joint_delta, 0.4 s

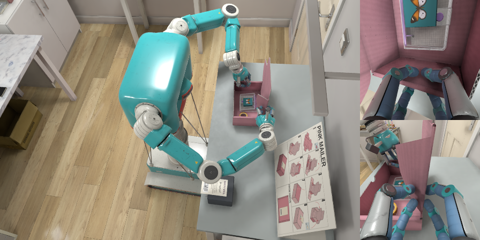R joints 56 32 -50 74 -55 56 -118, 510 -1 930, -10 94 -33, 73 -16 -67, 23, tips 0 -20 122, 18 0 121, 0 17 121, -14 0 120. L joints 61 56 -70 130 -129 87 -44, 409 203 861, 38 3 -92, -59 -76 -27, 11, tips 0 12 122, 12 0 122, 0 -12 122, -12 0 122. Torso joints 419. Base. Camera 425 -821 2160, -21 49 -85, 97 21 -12

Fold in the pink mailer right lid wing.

R504498498501498497506477t500511495i484500492m500485492r513500493 L494499496494498493497489t500481488i471497478m500530478r529497478 B500500500
